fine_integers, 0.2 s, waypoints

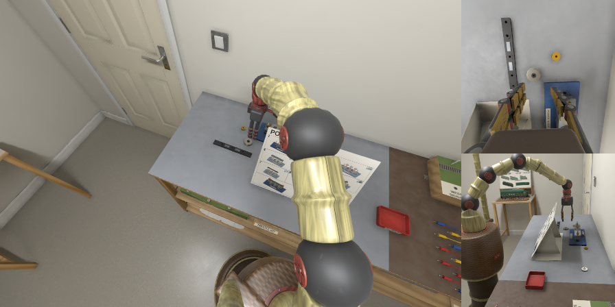R 528 542 105, 0 0 -100, 94 33 0, 59. Base. Camera 25 245 885, 36 33 -87, 68 -73 0
52792,54214,10531,18133,25630,-19,5884,0,0,0

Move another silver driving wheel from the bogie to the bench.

56489,50932,12841,18150,25633,-127,5885,-3,0,3
